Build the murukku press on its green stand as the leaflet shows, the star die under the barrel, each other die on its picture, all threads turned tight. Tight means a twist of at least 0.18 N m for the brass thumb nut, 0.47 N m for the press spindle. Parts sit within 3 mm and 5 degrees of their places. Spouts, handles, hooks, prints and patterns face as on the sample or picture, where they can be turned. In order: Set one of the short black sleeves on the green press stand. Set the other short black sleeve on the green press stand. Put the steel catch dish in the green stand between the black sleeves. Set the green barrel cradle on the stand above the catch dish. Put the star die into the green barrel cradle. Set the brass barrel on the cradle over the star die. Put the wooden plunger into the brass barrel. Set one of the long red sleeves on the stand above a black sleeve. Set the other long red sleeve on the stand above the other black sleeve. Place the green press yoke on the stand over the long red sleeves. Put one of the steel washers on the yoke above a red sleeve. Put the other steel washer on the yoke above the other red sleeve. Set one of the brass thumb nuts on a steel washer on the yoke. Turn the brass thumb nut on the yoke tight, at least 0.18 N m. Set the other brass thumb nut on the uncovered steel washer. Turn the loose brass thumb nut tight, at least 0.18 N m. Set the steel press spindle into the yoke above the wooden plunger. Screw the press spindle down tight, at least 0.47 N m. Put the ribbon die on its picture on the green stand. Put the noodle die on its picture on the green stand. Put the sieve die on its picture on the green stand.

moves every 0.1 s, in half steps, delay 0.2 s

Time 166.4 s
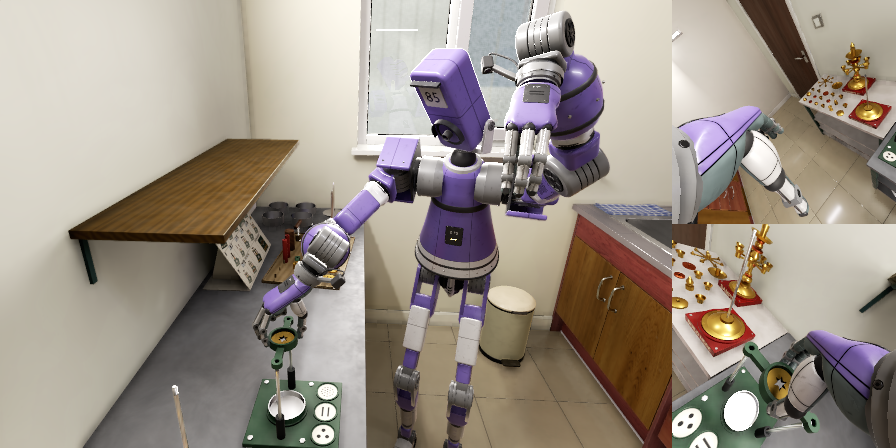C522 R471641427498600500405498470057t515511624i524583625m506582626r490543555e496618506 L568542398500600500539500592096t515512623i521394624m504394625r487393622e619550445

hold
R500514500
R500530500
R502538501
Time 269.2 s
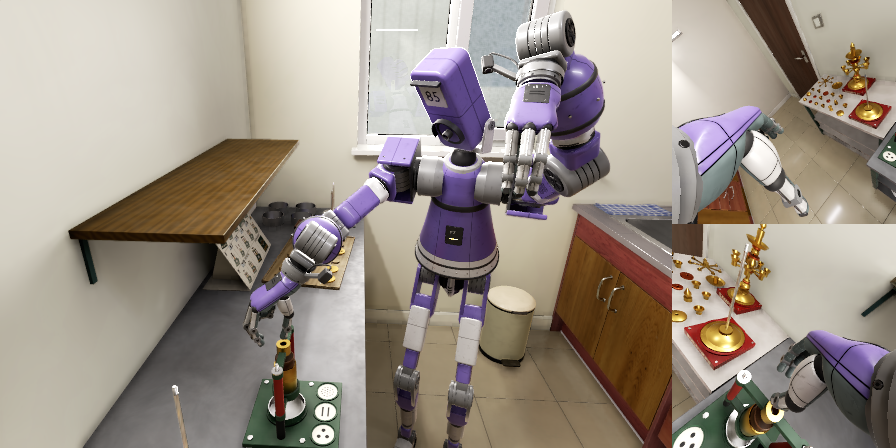C522 R465635427503600496404502473032t515523625i524571625m506570625r490540566e490614510 L568542398500600500539500592096t515512623i521394624m504394625r487393622e619550445

R480528605499510490500
R483534604499512490500
R485538605498514492500
R487538605498514492500e485510605
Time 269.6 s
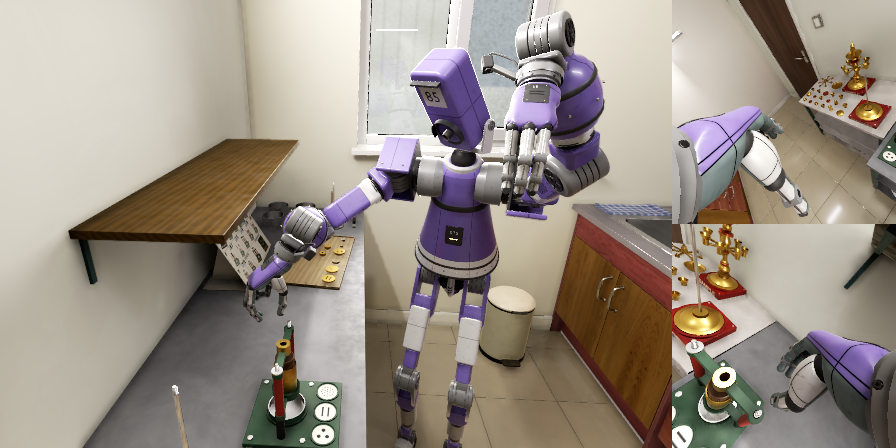C522 R461640451510599493402508480032t515523625i524571625m506570625r490540566e483621532 L568542398500600500539500592096t515512623i521394624m504394625r487393622e619550445

R488538603501516491500e487500605
R492534605501518491500e494496602
R495532608503518492500
R497526609503520492500
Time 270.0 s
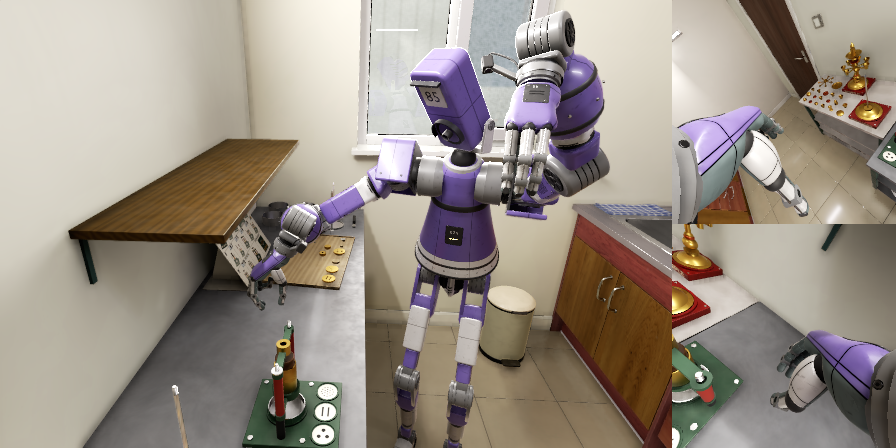C522 R458649477515598490401515493032t515523625i524571625m506570625r490540566e480622555 L568542398500600500539500592096t515512623i521394624m504394625r487393622e619550445

R500522608503522492500
R502520612504524493500
R504518609504524493500
R505520607503522495500
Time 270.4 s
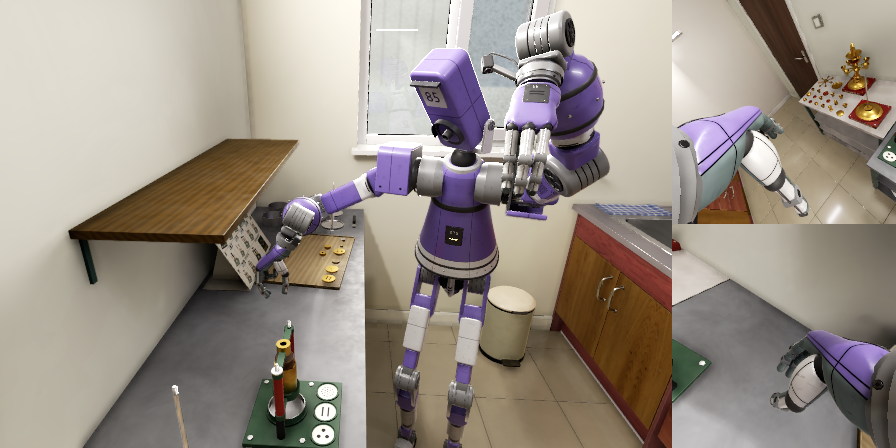C522 R458653498518598489402519507032t515523625i524571625m506570625r490540566e484619577 L568542398500600500539500592096t515512623i521394624m504394625r487393622e619550445

R503522610503524495500
R504524612503524495500e566518574
R506526613503524495500e567504576
R508524609503522495500e571504567
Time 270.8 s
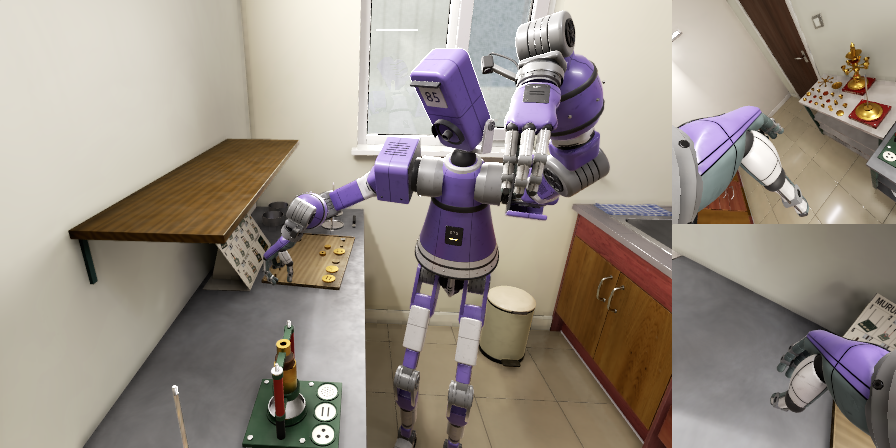C522 R459658525520597486406523526032t515523625i524571625m506570625r490540566e497624595 L568542398500600500539500592096t515512623i521394624m504394625r487393622e619550445

R508524609503522495500e579510558
R510522608502524497500e581508552
R513522613504524498500e585504550
R517518610503524499500e585498543
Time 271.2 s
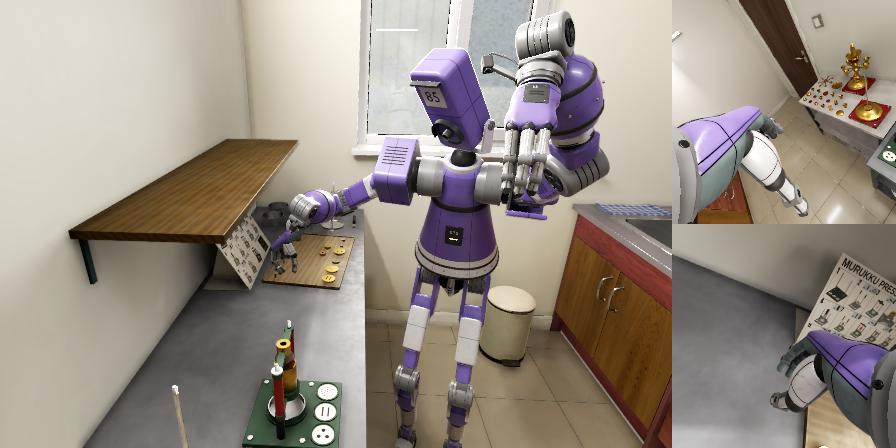C522 R461663549521597484413526542032t515523625i524571625m506570625r490540566e514625608 L568542398500600500539500592096t515512623i521394624m504394625r487393622e619550445

R520514607503524499500
R522512607503524499500
R526510604504524501500
R532508603506524502500
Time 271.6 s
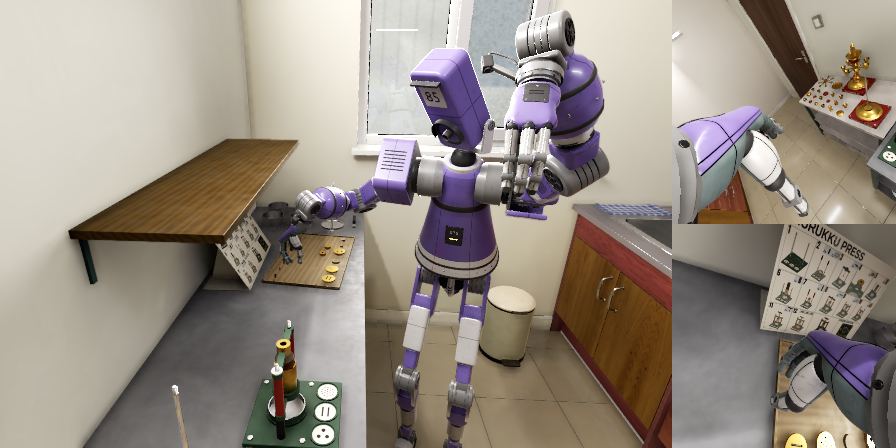C522 R465666573518597482422525558032t515523625i524571625m506570625r490540566e533624616 L568542398500600500539500592096t515512623i521394624m504394625r487393622e619550445

R537510607506526502500e583484517
R541510604506526502500e579478515
R542510603505524503500
R542512598507524504500
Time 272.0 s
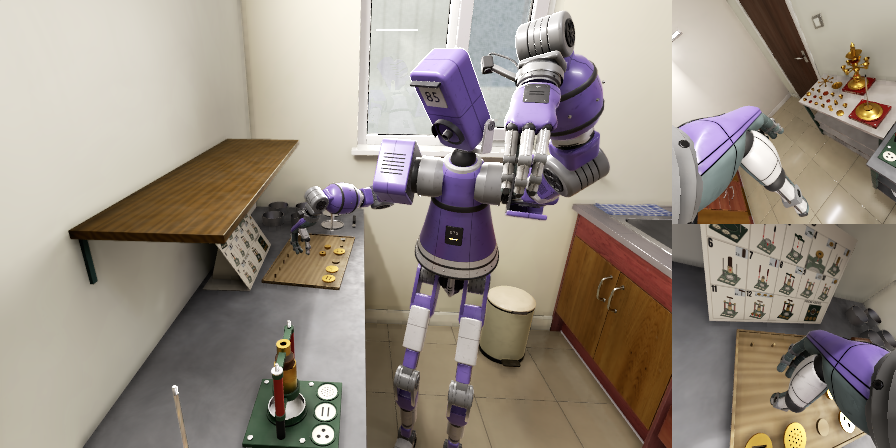C522 R472668593514597482433522571032t515523625i524571625m506570625r490540566e551621620 L568542398500600500539500592096t515512623i521394624m504394625r487393622e619550445

R544514599508524503500
R545514598509524504500
R546516596509524504500e558484493
R549518596509522504500e549456506
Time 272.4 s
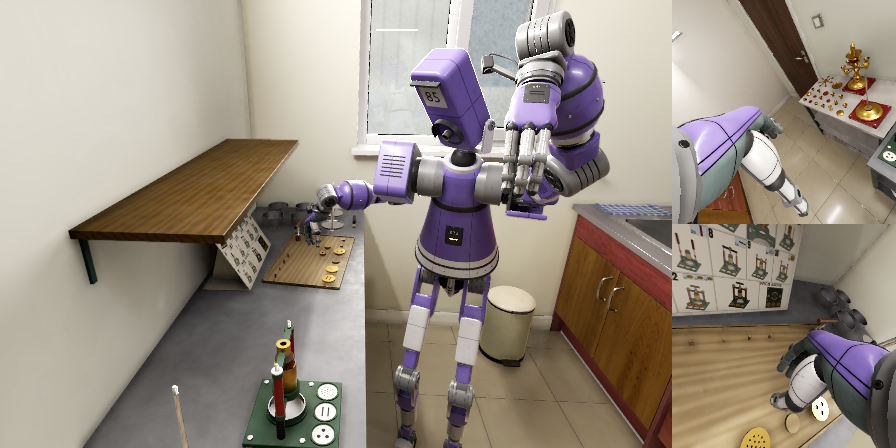C522 R482671618508599486448516584032t515523625i524571625m506570625r490540566e566618619 L568542398500600500539500592096t515512623i521394624m504394625r487393622e619550445

R551518597509522504500e538436516
R549518598509524504500e525428520
R549520596509524504500e515434517
R551522597511524502500e503438517
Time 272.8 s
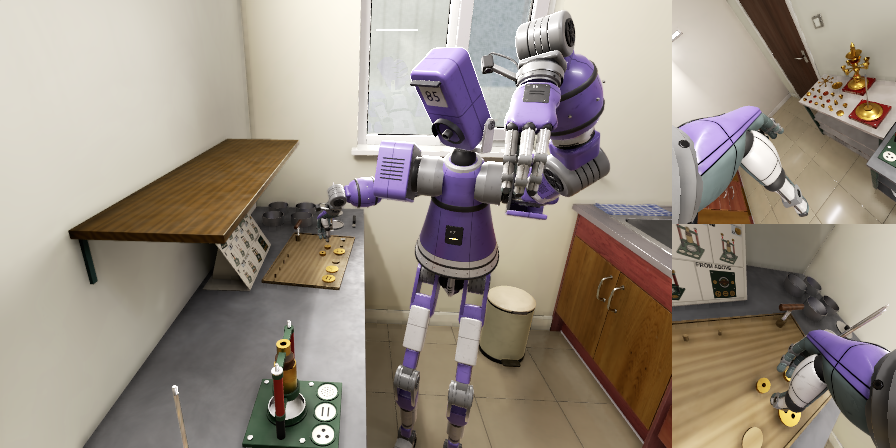C522 R493675640503600491463509593032t515523625i524571625m506570625r490540566e575606622 L568542398500600500539500592096t515512623i521394624m504394625r487393622e619550445

R548522593511522502500e494446516
R546524589511520502500e491466510
R543524580509518501500e496496502
R532524560507516500500
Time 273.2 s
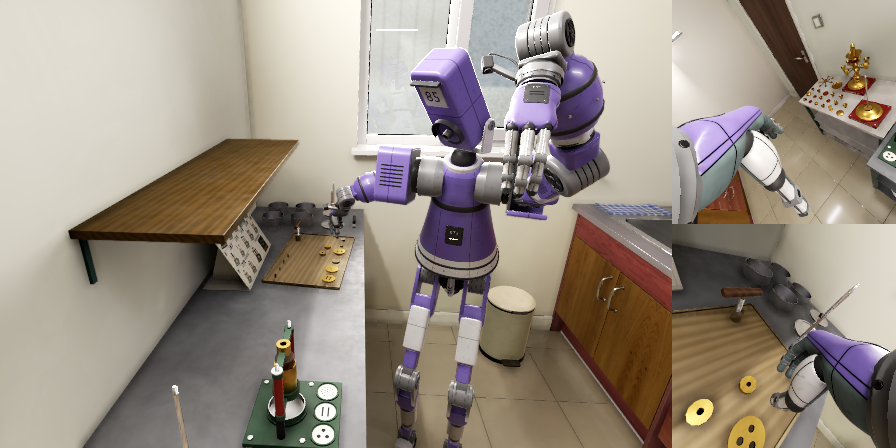C522 R502679659500600498478502597032t515523625i524571625m506570625r490540566e574595625 L568542398500600500539500592096t515512623i521394624m504394625r487393622e619550445

R522520539504510501500
R509510518
R502504504503502499500
hold
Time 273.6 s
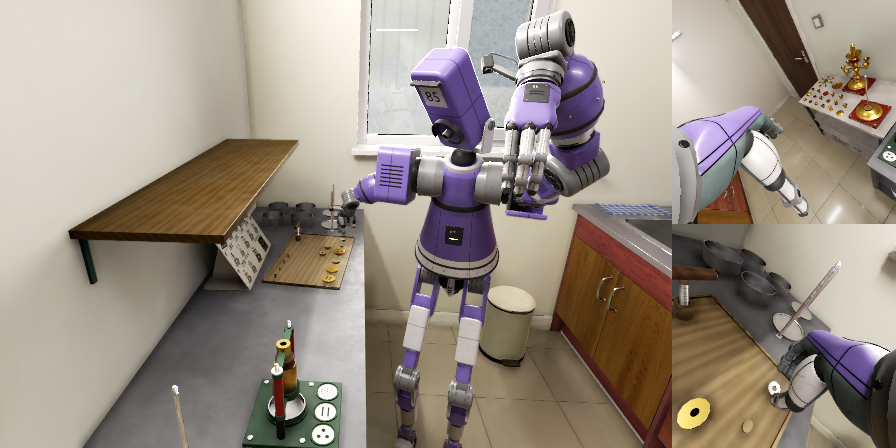C522 R509684671500600502487498599032t515523625i524571625m506570625r490540566e574598624 L568542398500600500539500592096t515512623i521394624m504394625r487393622e619550445

hold
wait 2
R500498500
R503498499
hold
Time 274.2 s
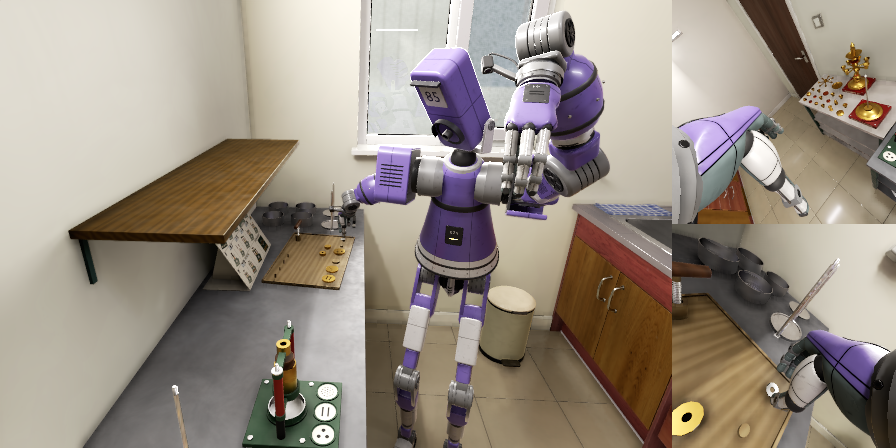C522 R509684670500600503488497599032t515523625i524571625m506570625r490540566e574598624 L568542398500600500539500592096t515512623i521394624m504394625r487393622e619550445

hold
hold
R500512500
R500522500
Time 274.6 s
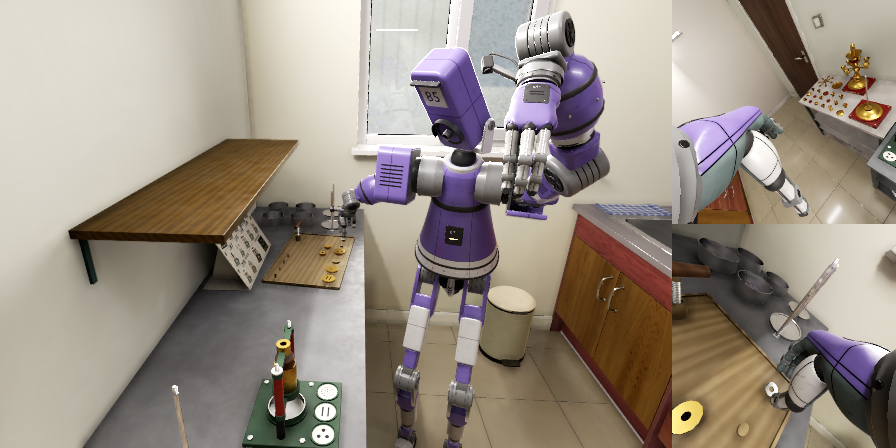C522 R509684671500600503488497599032t515523625i524571625m506570625r490540566e574598624 L568542398500600500539500592096t515512623i521394624m504394625r487393622e619550445

R498528499
R498528499
R500522500
R500514500
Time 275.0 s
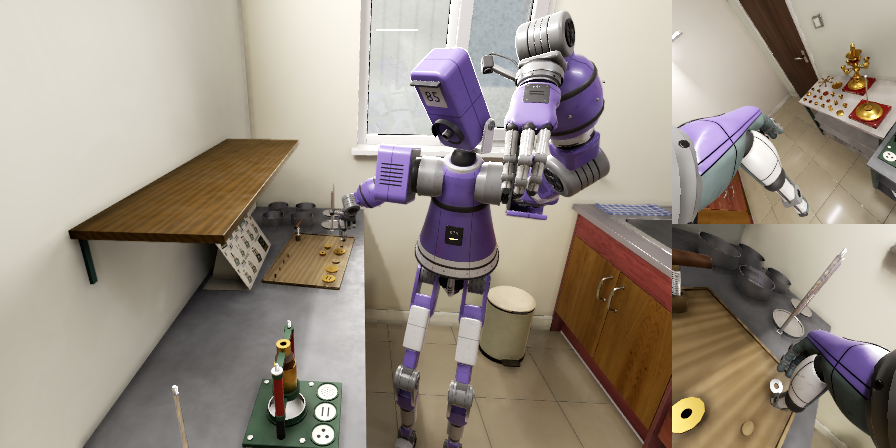C522 R509690670500600503488497599032t515523625i524571625m506570625r490540566e573602624 L568542398500600500539500592096t515512623i521394624m504394625r487393622e619550445

R500508500
hold
hold
Rt500504500i499498500m501497500
Rt500506500i499495500m501495500
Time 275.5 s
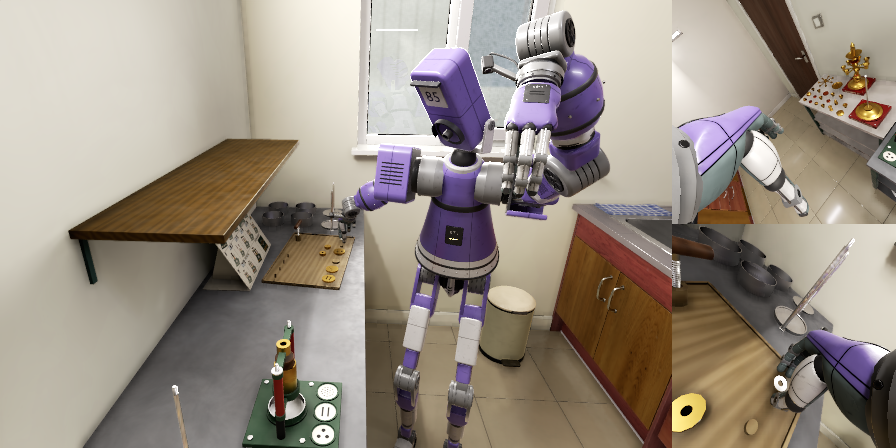C522 R509691670500600503488497599033t515523625i524571625m506570625r490540566e573603623 L568542398500600500539500592096t515512623i521394624m504394625r487393622e619550445

Rm500495500
Rt501507499i500495500m500495500
Rt500506499i500495500m500495500
Rt500505500i500495500m500495500
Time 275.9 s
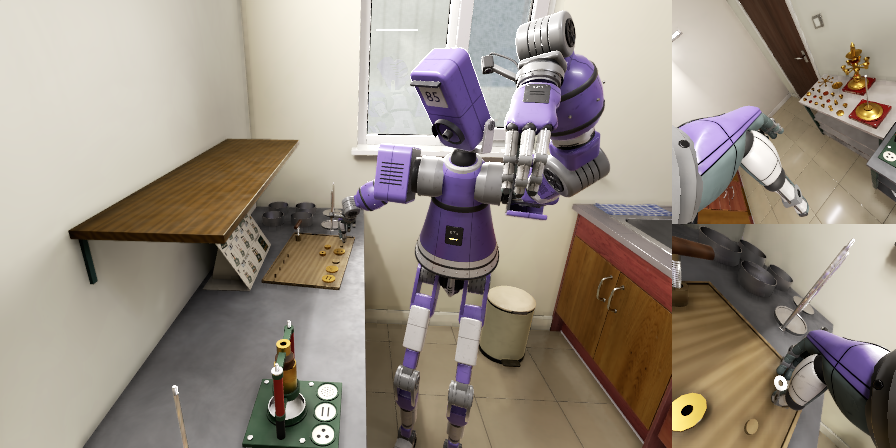C522 R509691670500600503488497599020t515529624i523565625m506564625r490540566e573603623 L568542398500600500539500592096t515512623i521394624m504394625r487393622e619550445

Rt500499500i500497500m500495500
Rt501503499i500499499m500499499
Rt501508498i500497499m500498498r500500498
Rt501510497r500500497
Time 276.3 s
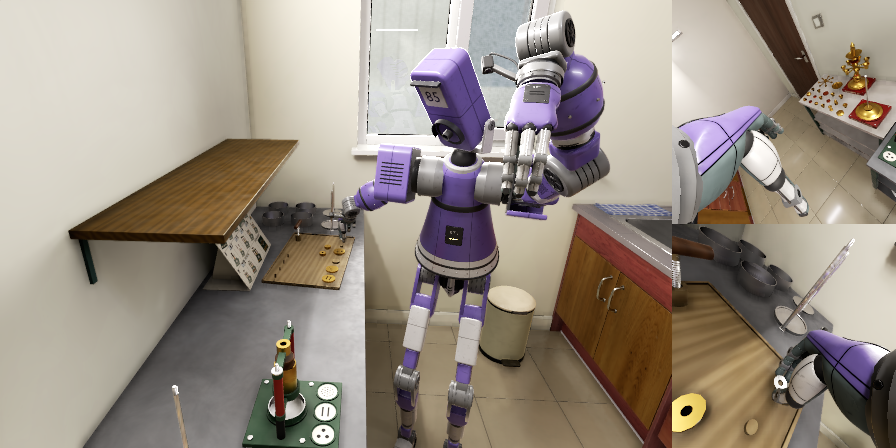C522 R509691671500600503488497599018t515529625i524562625m507561626r490540566e573603623 L568542398500600500539500592096t515512623i521394624m504394625r487393622e619550445

Ri499496499m500497499r500500497
Rm499496499r500500497
Ri499495499r500500497
Rr500500497
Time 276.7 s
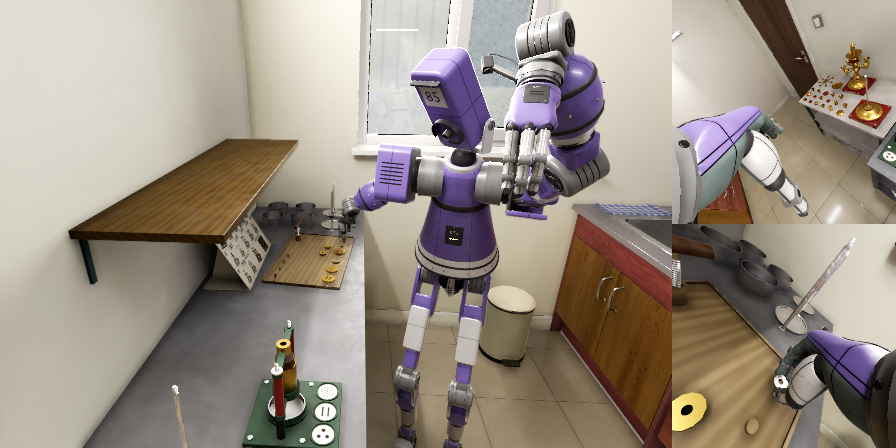C522 R509691670500600503488497599016t515531624i524563625m506561625r490541562e573604623 L568542398500600500539500592096t515512623i521394624m504394625r487393622e619550445

hold
R500498500r500501497
R498490499
R498478496500498500500
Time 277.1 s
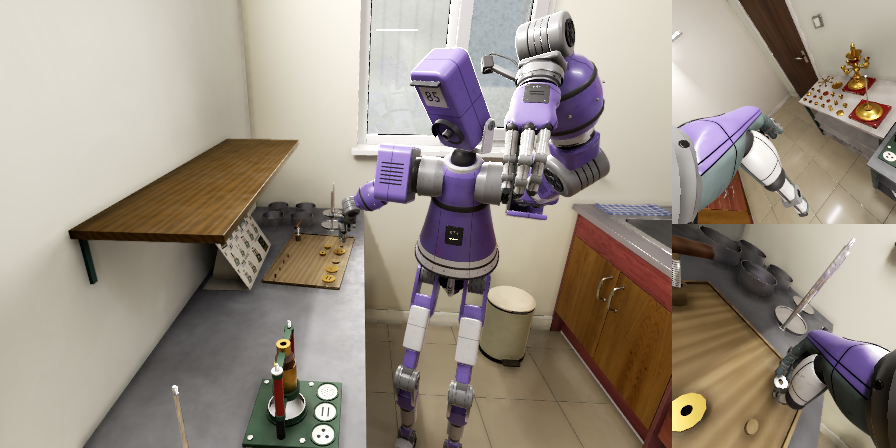C522 R509691670500600503488497599016t515531624i524563626m506561625r490541558e573603623 L568542398500600500539500592096t515512623i521394624m504394625r487393622e619550445

R490476483i499495498r500501498
R480480465502496501500
R468484440505492503500
R457486420506490502500e496508499
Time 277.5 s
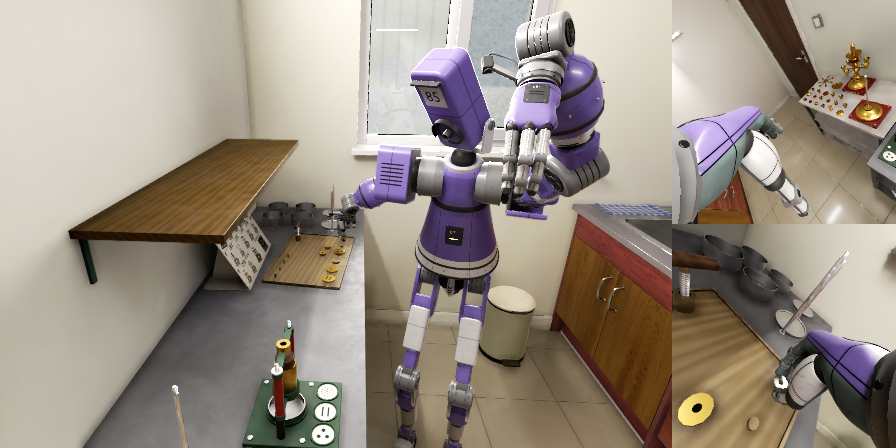C522 R506686665499600504485496599016t515531624i524563625m506561625r490542556e574601624 L568542398500600500539500592096t515512623i521394624m504394625r487393622e619550445

R452486410506488502500e484512502
R450488406505488503500e477518502
R448490405505488503500
R449492403505486503500
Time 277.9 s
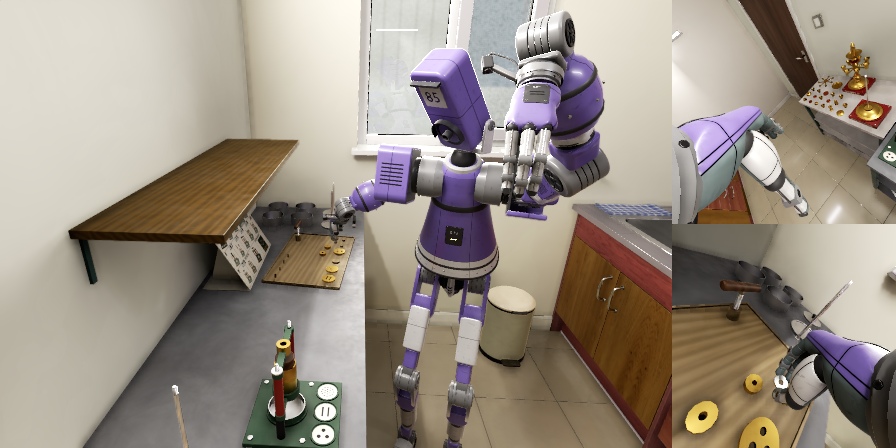C522 R496683648497600508478491597016t515531624i524563625m506561625r490542556e572604623 L568542398500600500539500592096t515512623i521394624m504394625r487393622e619550445

R450492406503486502500
R450492406503486502500t500508499m501497499r500501500e454530500
R449492403503484502500e441530499
R452494403503482502500e438532495
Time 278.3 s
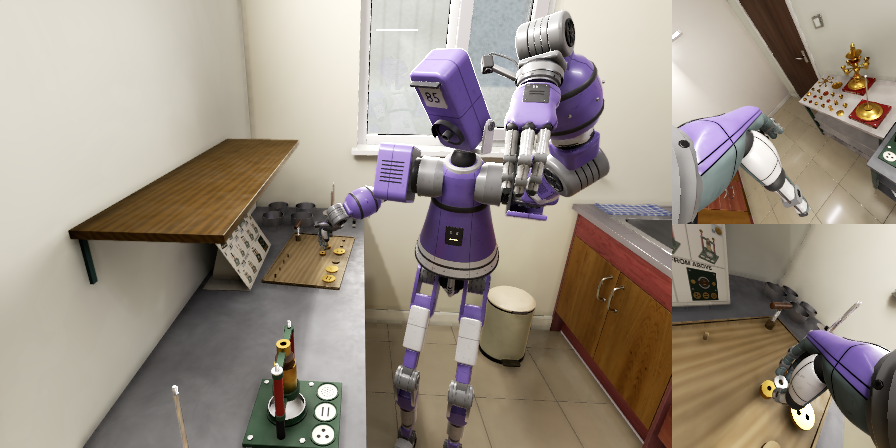C522 R484681624493599511467487593016t515530624i524562625m506561625r490543556e563611623 L568542398500600500539500592096t515512623i521394624m504394625r487393622e619550445

R455494402502482501500e440532493
R455492402498482499500e437532489
R459494403497478498500e435528485
R462494399495474497500e437522486
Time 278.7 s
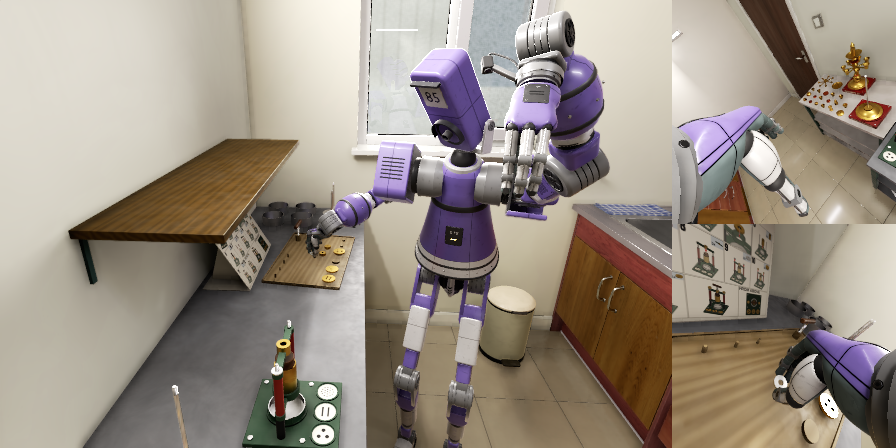C522 R475680605491599511456486589016t514530625i524562625m507561625r490543556e549618622 L568542398500600500539500592096t515512623i521394624m504394625r487393622e619550445

R466494397494470494500e434518484
R468492397493468493500e434516480
R468490397494468494500e432516476
R468488397495470497500e429516469
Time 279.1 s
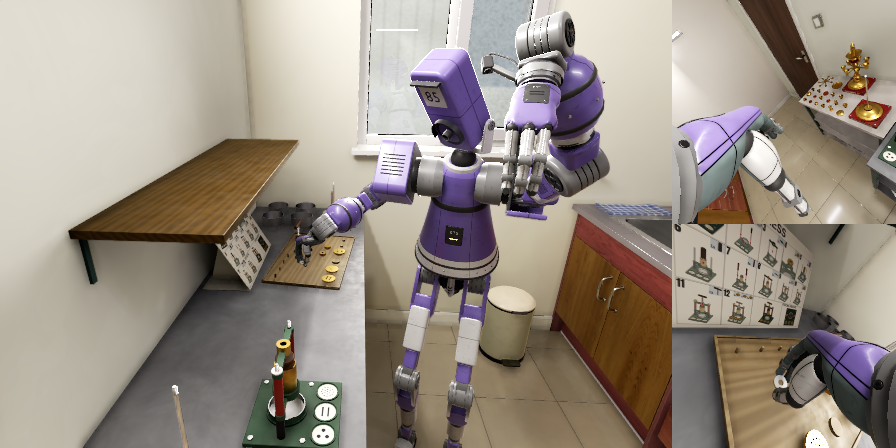C522 R466678580493600505435492576016t514530625i524562625m507561625r490543556e535623618 L568542398500600500539500592096t515512623i521394624m504394625r487393622e619550445

R471486396497472498500e427516465
R473482397497472501500e428512461
R478478396497472501500e430508458
R484476398498472499500e433506453
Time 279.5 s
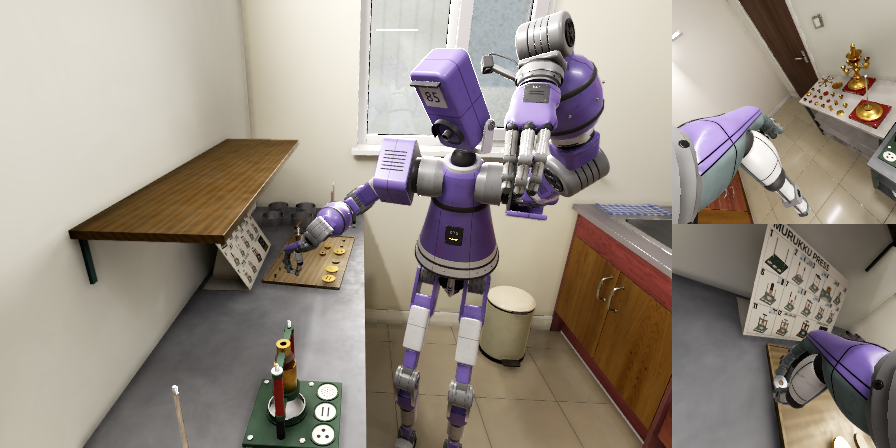C522 R461675560493600503422493562016t514530625i524562625m507561625r490543556e519626610 L568542398500600500539500592096t515512623i521394624m504394625r487393622e619550445

R490474397498470499500e433502450
R493472399498470499500e437498450
R497468397497468498500e439496444
R498466395497466498500e441492444
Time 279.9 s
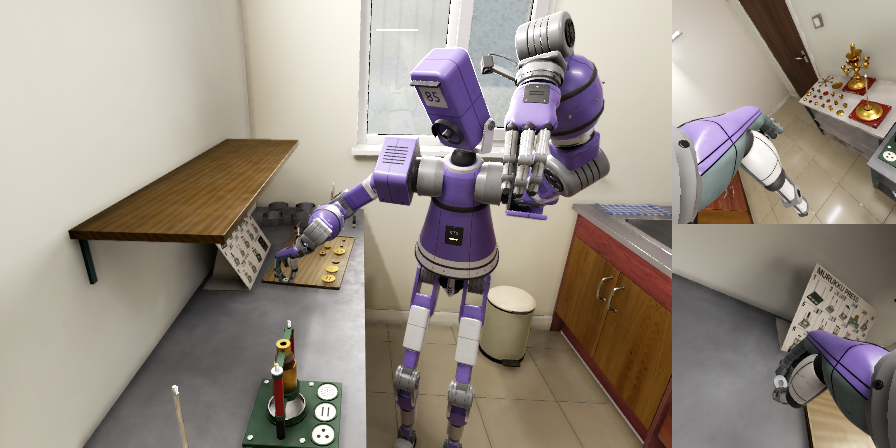C522 R458670537494600501410494543016t514530625i524562625m507561625r490543556e504627599 L568542398500600500539500592096t515512623i521394624m504394625r487393622e619550445

R497468401496464499500t502509497e448488448
R494468405494464501500e453484452
R497470404497466501500
R503466403497466501500
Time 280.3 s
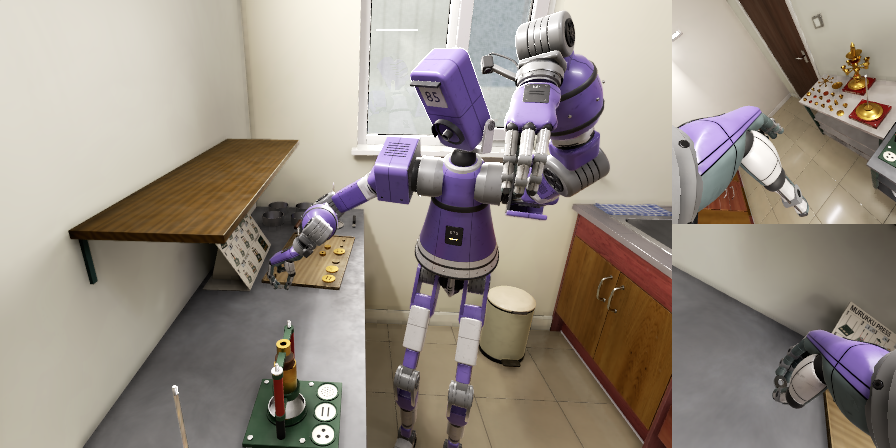C522 R457662515494600497402495518016t515531624i524562625m507561625r490543556e492624587 L568542398500600500539500592096t515512623i521394624m504394625r487393622e619550445

R510462399498468499500
R518462401498470499500
R523462402500474500500
R525462401501474498500
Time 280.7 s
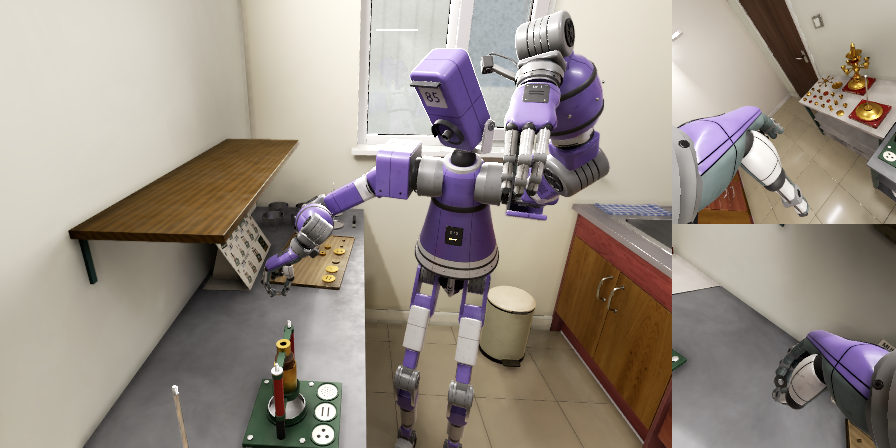C522 R460653491495600496401495491016t515531624i524563625m507561625r490543556e484623571 L568542398500600500539500592096t515512623i521394624m504394625r487393622e619550445

R525462401501474498500
R525462401501476498500
R528462401501476498500
R528464401500476500500
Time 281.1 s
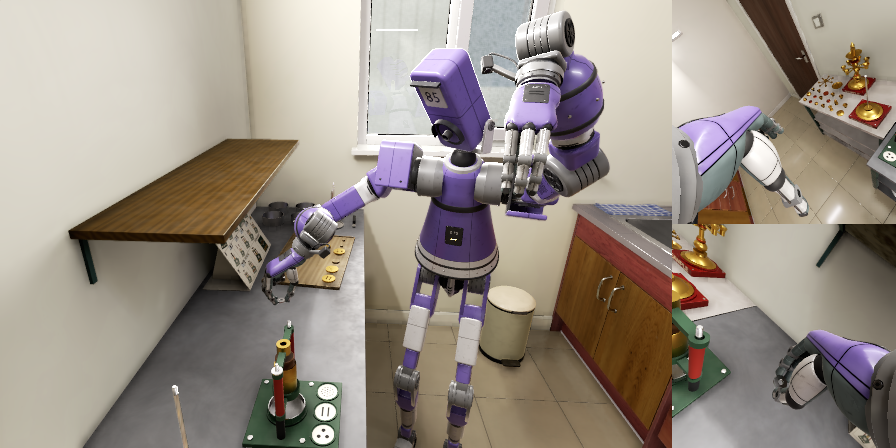C522 R465646472497600497403496475016t515531624i524563625m507561625r490543556e483625550 L568542398500600500539500592096t515512623i521394624m504394625r487393622e619550445

R526468407502478501500
R526472414503480499500
R519484436501484498500
R513496458500490500500
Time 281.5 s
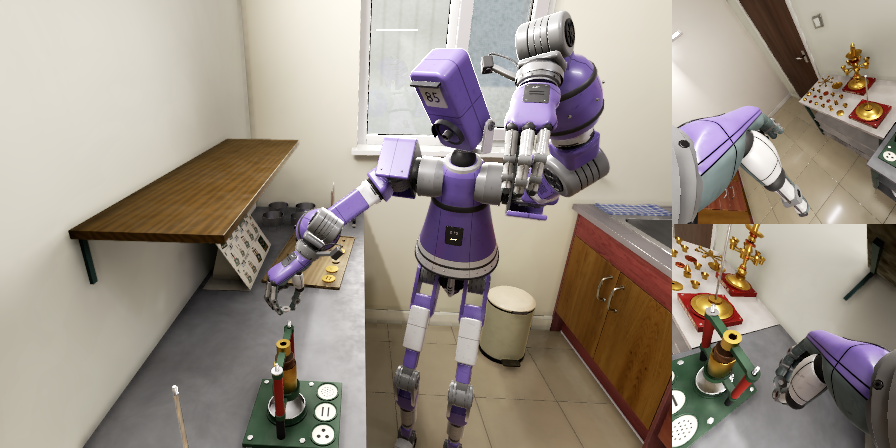C522 R471639451498600499409497459016t515531624i524563625m507561625r490543556e485624529 L568542398500600500539500592096t515512623i521394624m504394625r487393622e619550445

R506498480499494502500
R501500496
hold
hold
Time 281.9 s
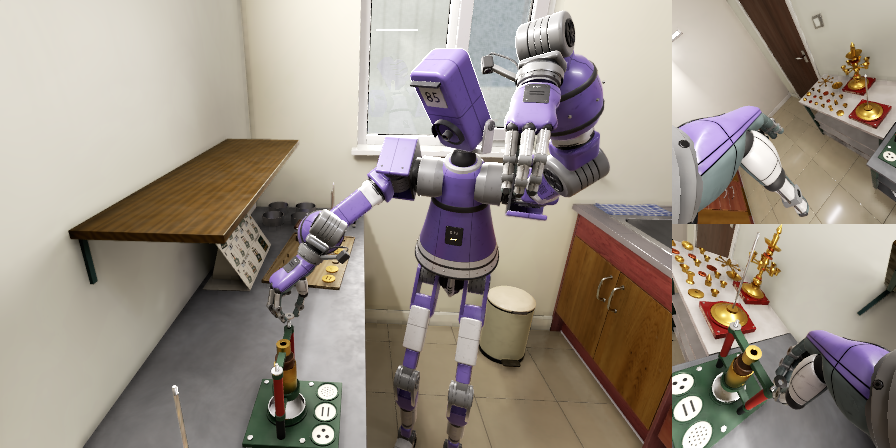C522 R473638445497600499411497454016t515531624i524563625m507561625r490543556e487623525 L568542398500600500539500592096t515512623i521394624m504394625r487393622e619550445

hold
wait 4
R499508502
R498516503
R499518502
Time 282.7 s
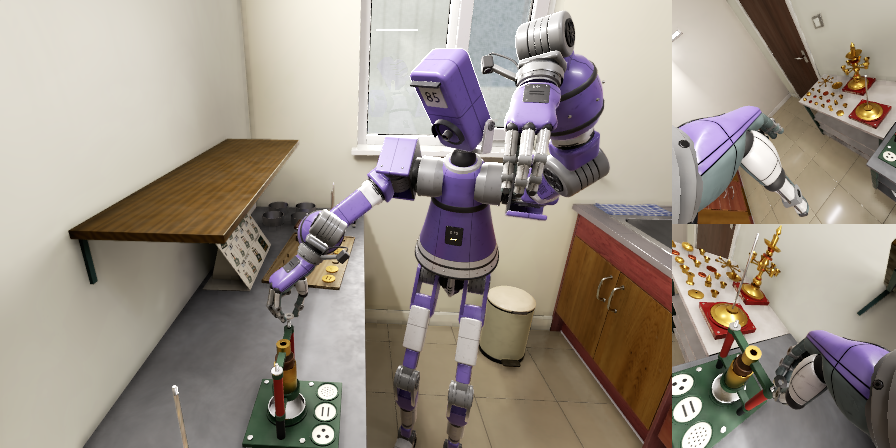C522 R473639445497600499411497454016t515531624i524563625m507561625r490543556e487623525 L568542398500600500539500592096t515512623i521394624m504394625r487393622e619550445

R500516500498500499500
R500514500
R500514500
R500512500
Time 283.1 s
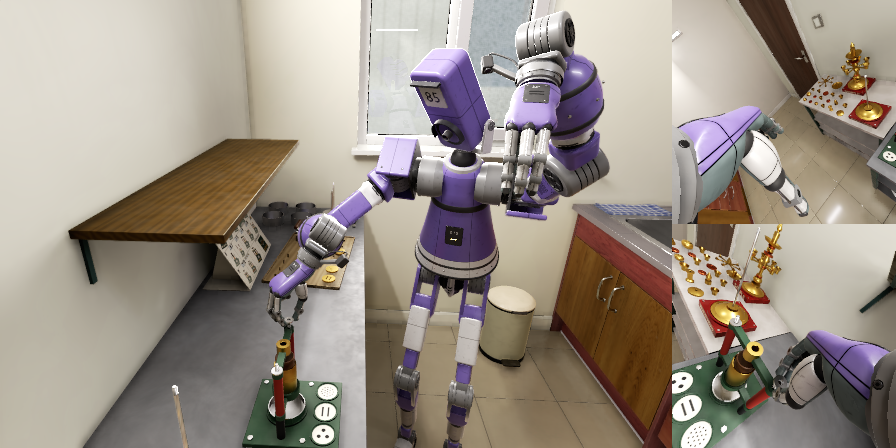C522 R473642446498600498411497454016t515531624i524563625m507561625r490543556e487625527 L568542398500600500539500592096t515512623i521394624m504394625r487393622e619550445

R500510500e498498503
R500506500
hold
hold
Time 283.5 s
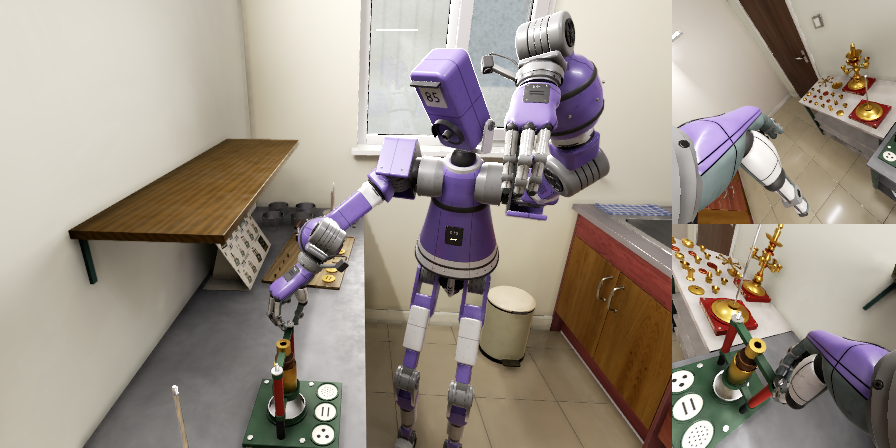C522 R472645446498600498411497454016t515531624i524563625m507561625r490543556e487625528 L568542398500600500539500592096t515512623i521394624m504394625r487393622e619550445

Rt500504499i500498499m500498499
Rt500501500i500500501m500499500
Rt500499500i500501500m500501500
Rt500499500i500502500m500502500
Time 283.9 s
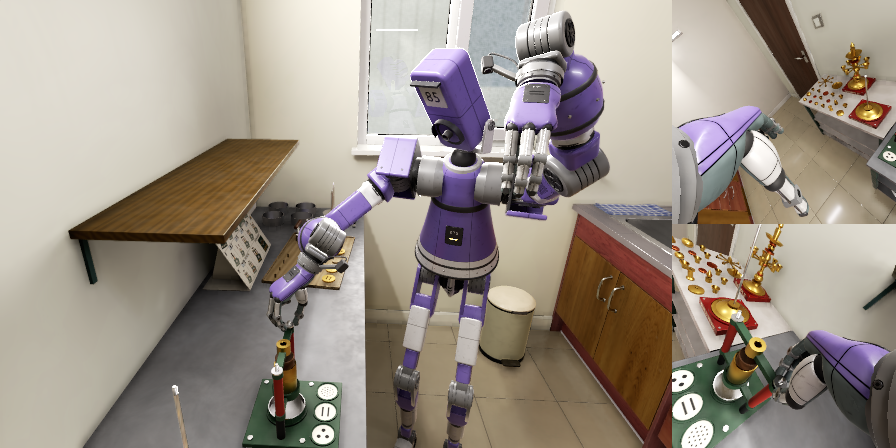C522 R473645446498600498411497454018t515529624i524563626m507562626r490543556e487625528 L568542398500600500539500592096t515512623i521394624m504394625r487393622e619550445

Rt500498500i500503500m500503500
Rt500497500i500503500m500503500
Rt500495500i500505500m500507500r500498504
Rr500499505
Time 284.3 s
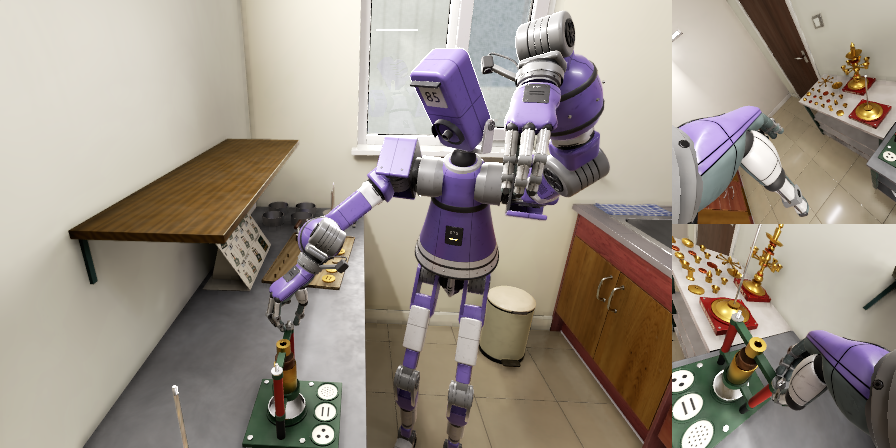C522 R473645446498600498411497454023t515527624i524566625m507565626r490543556e487625528 L568542398500600500539500592096t515512623i521394624m504394625r487393622e619550445

Rr500499505
Rr500499505
Rr500499505
Rr500499504
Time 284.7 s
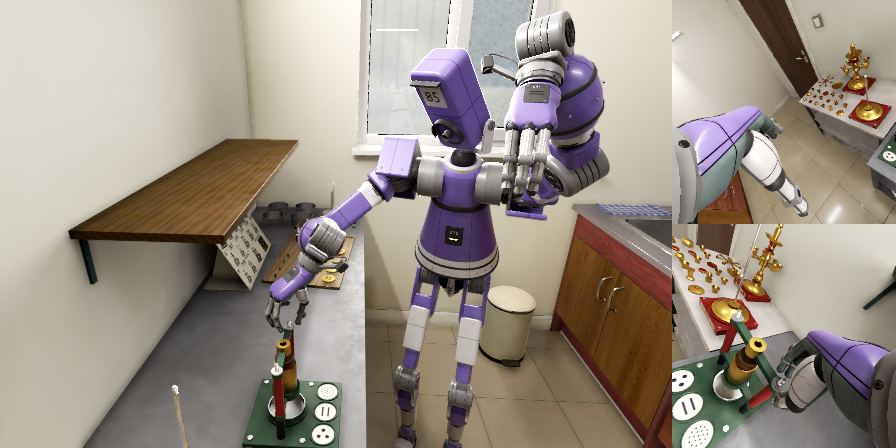C522 R473645446498600498411497454031t515524624i524570625m507570626r490541562e487625528 L568542398500600500539500592096t515512623i521394624m504394625r487393622e619550445

hold
hold
R499490502
R498480506501502498500t500497500i500503500m499502500
R495484521501504498500t500495500i500505500m499504500
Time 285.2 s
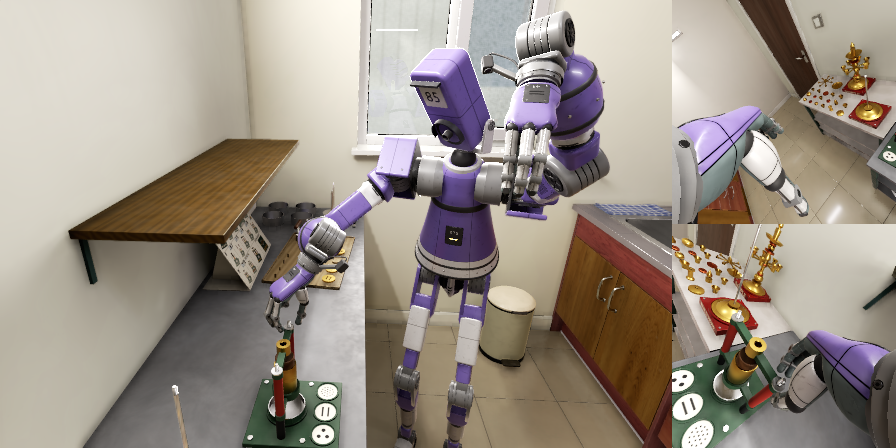C522 R473645446498600498411497454032t515523624i524570625m507571626r490540566e487625528 L568542398500600500539500592096t515512623i521394624m504394625r487393622e619550445

R491494542501506496500
R482506570500512493500
R477512591501516491500
R475516601501518491500
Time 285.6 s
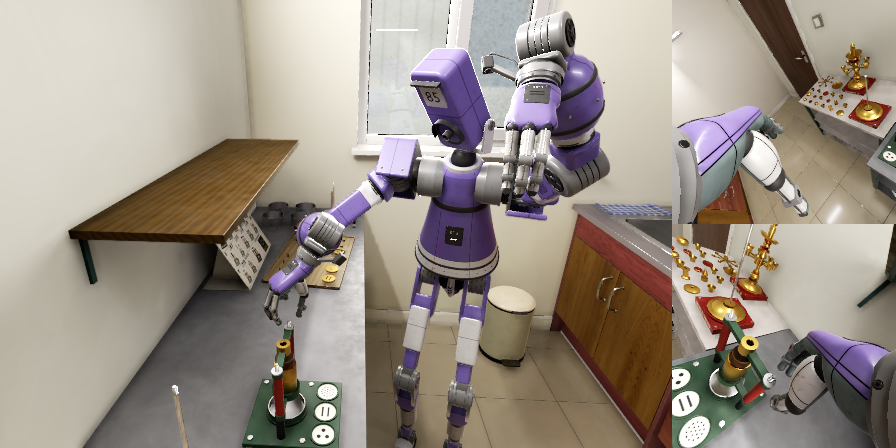C522 R471642452500600498409500458040t515519624i524575625m506574626r490540566e485625535 L568542398500600500539500592096t515512623i521394624m504394625r487393622e619550445

R475520606501518491500e485490601
R475524606501518488500
R477524605501520488500
R477524605499520490500
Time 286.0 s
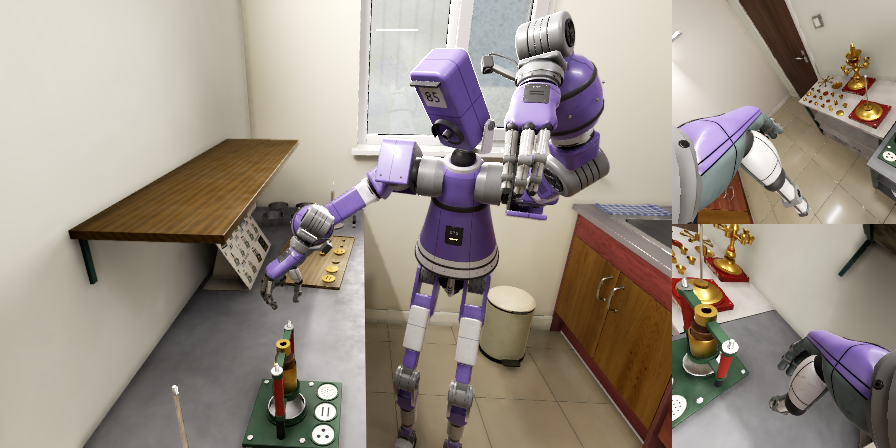C522 R465647478508600498404507472041t515519624i524575625m506574626r490540566e482623557 L568542398500600500539500592096t515512623i521394624m504394625r487393622e619550445

R478522604501518491500
R483524607501520491500
R489526606503522492500
R493530606504522493500
